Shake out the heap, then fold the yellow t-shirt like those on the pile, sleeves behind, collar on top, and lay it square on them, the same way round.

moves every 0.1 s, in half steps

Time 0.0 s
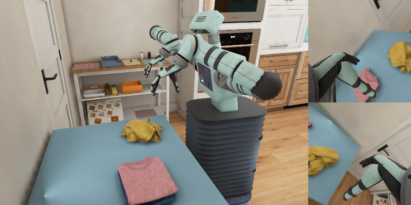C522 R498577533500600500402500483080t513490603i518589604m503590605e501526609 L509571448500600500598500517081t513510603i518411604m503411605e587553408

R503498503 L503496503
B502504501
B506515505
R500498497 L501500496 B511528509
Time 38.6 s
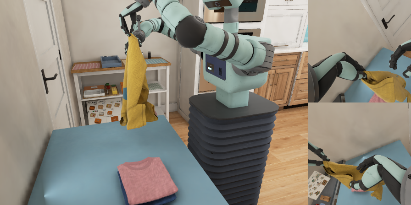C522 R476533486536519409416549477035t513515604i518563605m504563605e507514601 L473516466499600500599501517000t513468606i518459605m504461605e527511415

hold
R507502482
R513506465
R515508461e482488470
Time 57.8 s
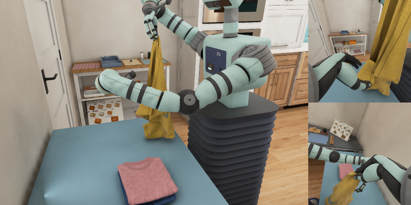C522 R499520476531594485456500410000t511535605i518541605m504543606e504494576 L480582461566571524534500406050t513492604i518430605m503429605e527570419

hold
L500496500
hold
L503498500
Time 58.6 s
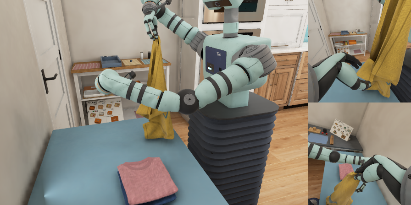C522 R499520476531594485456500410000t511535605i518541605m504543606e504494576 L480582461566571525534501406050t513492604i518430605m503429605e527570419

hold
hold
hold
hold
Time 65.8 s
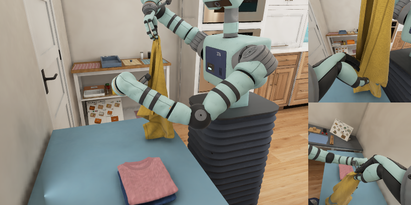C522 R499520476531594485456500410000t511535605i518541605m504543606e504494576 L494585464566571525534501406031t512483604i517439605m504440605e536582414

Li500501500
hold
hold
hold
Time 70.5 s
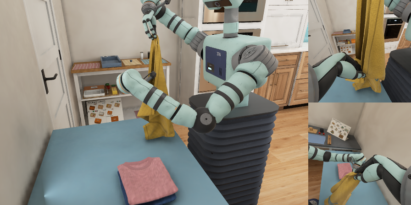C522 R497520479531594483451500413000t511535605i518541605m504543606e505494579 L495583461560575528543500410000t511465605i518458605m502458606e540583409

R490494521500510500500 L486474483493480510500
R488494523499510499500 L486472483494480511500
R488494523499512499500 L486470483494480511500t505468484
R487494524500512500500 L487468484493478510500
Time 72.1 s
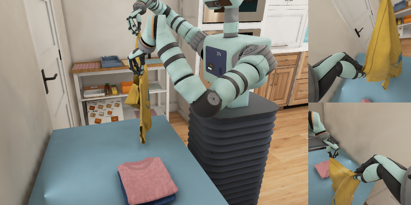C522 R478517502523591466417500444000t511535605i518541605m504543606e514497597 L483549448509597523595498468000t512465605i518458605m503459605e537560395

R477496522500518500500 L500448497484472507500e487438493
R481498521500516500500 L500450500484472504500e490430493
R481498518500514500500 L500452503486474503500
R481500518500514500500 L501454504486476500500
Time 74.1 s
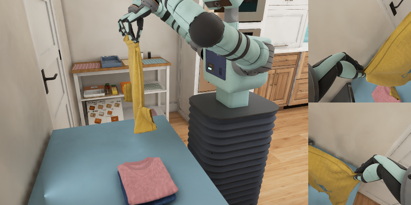C522 R465520513511591459404500474000t511535605i518541605m504543606e517498601 L481520450502600491597500526000t512464605i518458606m503460604e535509401

R504496499
R503496497
hold
hold
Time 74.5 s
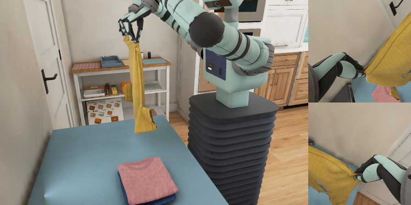C522 R465520513511591459404500474000t511535605i518541605m504543606e517498601 L481520450502600491597500526000t512464605i518458606m503460604e535510401

hold
hold
hold
hold
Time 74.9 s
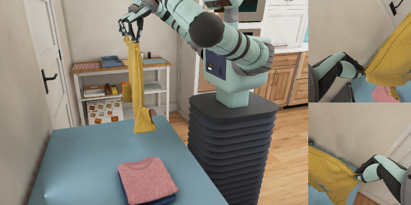C522 R465520513511591459404500474000t511535605i518541605m504543606e517498601 L481520450502600491597500526000t512464605i518458606m503460604e535510401

hold
hold
hold
hold
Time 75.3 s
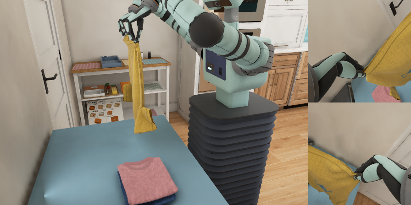C522 R465520513511591459404500474000t511535605i518541605m504543606e517498601 L481520450502600491597500526000t512464605i518458606m503460604e535510401

hold
hold
hold
hold
hold
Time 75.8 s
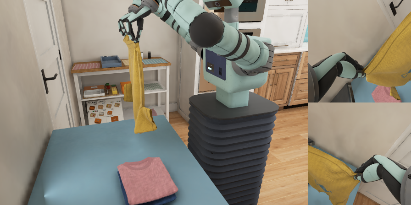C522 R465520513511591459404500474000t511535605i518541605m504543606e517498601 L481520450502600491597500526000t512464605i518458606m503460604e535510401

hold
R503496503 L504498496
R497488506 L500490492
R477448500 L482450490e503470517
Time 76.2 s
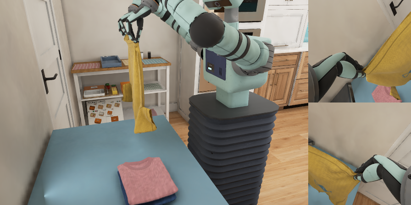C522 R464519513511591459404500474000t511535605i518541605m504543606e517498601 L481520449502600491597500526000t512464605i518458606m503460604e535509401

R469426494 L472426491e501454533
R520514503 L520512503e511494489
R566598511 L565598512e517538449
R513514502 L511514500
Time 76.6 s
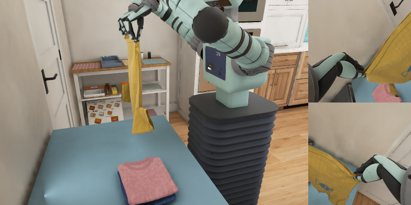C522 R466522514511591459404500474000t511535605i518541605m504543606e519499603 L484523450502600491597501526000t512464605i518458606m503460604e538508398

R446410488 L446408488
R490484496 L492482497
R556588509 L556588509e515536455
R517512503 L516514502
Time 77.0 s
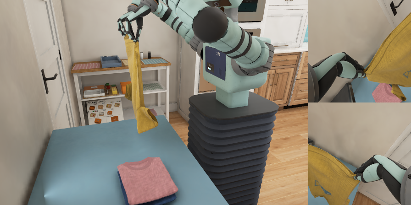C522 R466523514511591459404500474000t511535605i518541605m504543606e518499603 L483523450502600491597500526000t512464605i518458606m503460604e538508399

R451404490e476466447 L451406490
R484470496e492484480 L484472496
R547580508e518524538 L548580506
R540560506 L541560505
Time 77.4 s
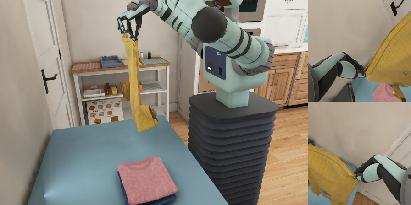C522 R465522514511591459404500474000t511535605i518541605m504543606e518498602 L482522449502600491597501526000t512464605i518458606m503460604e538507399

R504490499 L501492499
R490476496 L489478497
R494490497
L500496497
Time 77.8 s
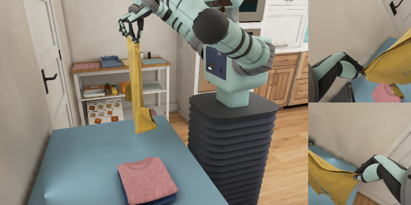C522 R465520514511591459404500474000t511535605i518541605m504543606e518498601 L482521449502600491597500526000t512464605i518458606m503460604e537507400

hold
L506496500
hold
hold
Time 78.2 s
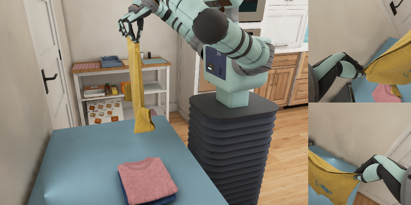C522 R465520514511591459404500474000t511535605i518541605m504543606e518498602 L482521449502600491597501526000t512464605i518458606m503460604e537507400

hold
hold
hold
hold
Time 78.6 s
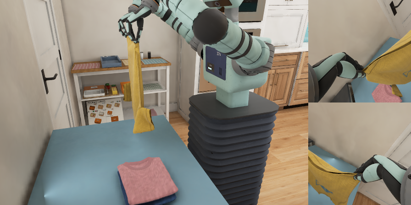C522 R464520514511591459404500474000t511535605i518541605m504543606e518498601 L481521449502600491597500526000t512464605i518458606m503460604e537507400

hold
hold
hold
hold
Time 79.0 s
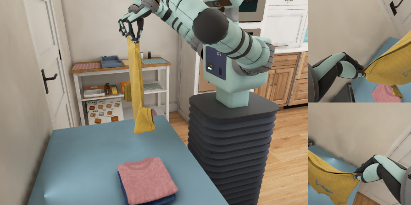C522 R465520514511591459404500474000t511535605i518541605m504543606e518498602 L481521449502600491597501526000t512464605i518458606m503460604e537507400

hold
hold
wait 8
B498495505
B494486514
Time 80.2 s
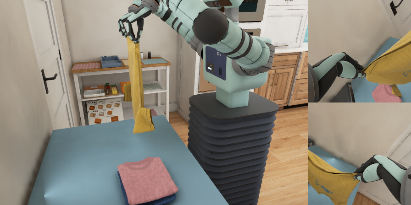C522 R464520513511591459404500473000t511535605i518541605m504543606e517498602 L482521449502600492596500527000t512464605i518458606m503460604e538507400

L504496504500500500500 B489476523
B485467532
L505492517 B482458540
B480451546
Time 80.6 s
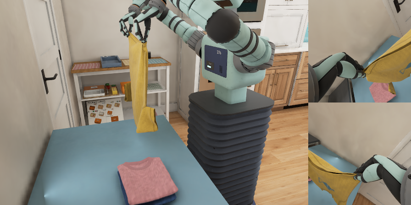C522 R467520516515591461407500464000t511535605i518541605m504543606e510498610 L490521454503600492593500536000t512464605i518458606m503460604e550507411

B478446551
B476443555
B476441557
B476440557
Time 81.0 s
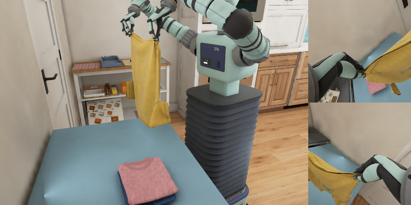C522 R468520523521591464414500449000t511535605i518541605m504543606e496498622 L501521465504600493586500551000t512464605i518458606m503460604e568507432

B476442555
B477445552
B479450548
B482457542
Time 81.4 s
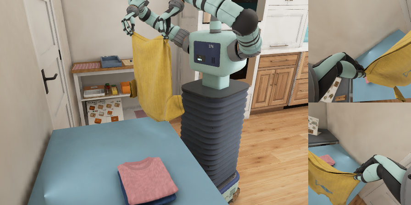C522 R468520530527590467423500436000t511535605i518541605m504543606e480498631 L511520479505600493577500564000t513464605i518458606m503460604e582507456

B485465534
B489473525
B493483516
B497493508
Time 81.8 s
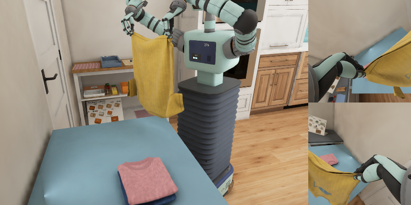C522 R468520533530591470429500430000t511535605i518541605m504543606e471498634 L514521485506600493571500570000t513464605i518458606m503460604e588508468

B499495506
B500490513
B500481525
B501472536
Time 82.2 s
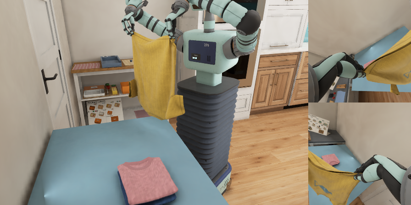C522 R469520529530591471431500427000t511535605i518541605m504543606e466498633 L517521483506600494569500572000t513464605i518458606m503460604e590507473

B501464545
B501458554
B502453561
B503448567
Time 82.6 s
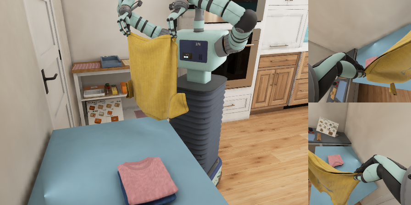C522 R464520525535591477445500417000t511535605i518541605m504543606e446498625 L520520488507600495555500583000t513464605i518457606m503460604e594507487

B503444572
B503442576
B504441577
B504441577
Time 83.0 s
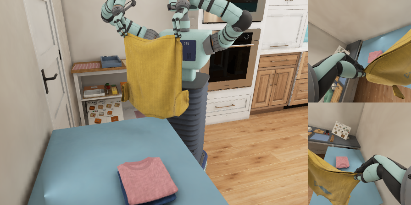C522 R462520514540591485466500406000t511535605i518541605m504543606e421498608 L524521491508600497535500594000t513463605i518457606m503461604e597507508

B503442575
B503445572
B503448567
B502453560
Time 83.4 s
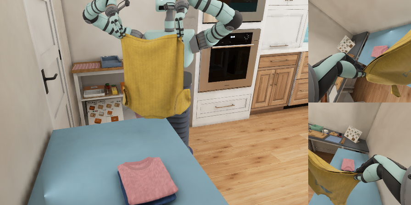C522 R461520505542591495487500401000t511536605i518541605m504544606e400498587 L527521496509600499513500599000t513463605i518457606m503461604e594507528

Lm501507496 B502459553
B501465545
B500473535
B500481525
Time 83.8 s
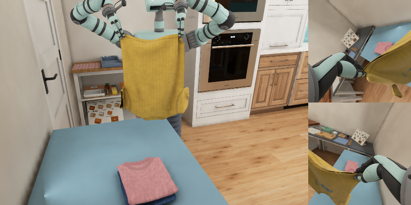C522 R461520498543591501502500400000t511536605i518541605m504544606e390498571 L528521499509600500499500600000t514464605i519457606m506459605e591507541

Lt502470484 B500489514
hold
hold
hold
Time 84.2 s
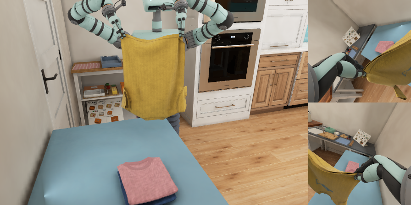C522 R462520497542591502504500400000t511536605i518541605m504544606e389498568 L529521500509600500496500600000t514464605i519457606m506459605e590507543

hold
hold
hold
hold
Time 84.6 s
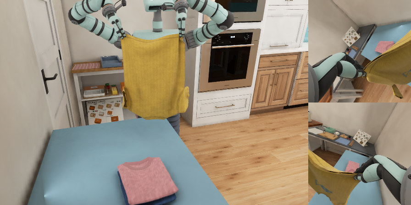C522 R462520497542591502504500400000t511536605i518541605m504544606e388498569 L529521500509600500496500600000t514464605i519457606m506459605e589507543

hold
hold
hold
hold
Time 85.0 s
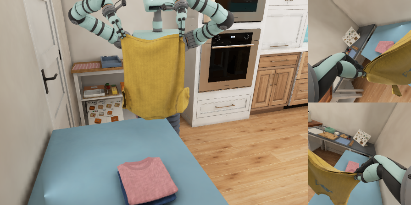C522 R462520497542591502504500400000t511536605i518541605m504544606e388498569 L529521500509600500496500600000t514464605i519457606m506459605e589507543

hold
hold
hold
hold
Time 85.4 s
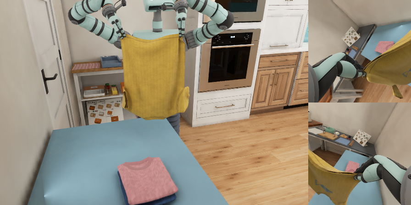C522 R462520497542591502504500400000t511536605i518541605m504544606e388498569 L529521500509600500496500600000t514464605i519457606m506459605e589507543

hold
hold
hold
hold
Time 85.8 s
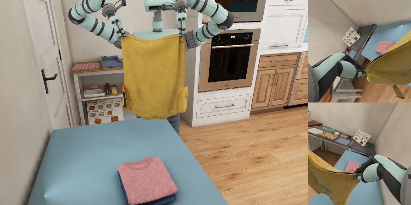C522 R462520497542591502504500400000t511536605i518541605m504544606e388498569 L529521500509600500496500600000t514464605i519457606m506459605e589507543

hold
hold
hold
hold
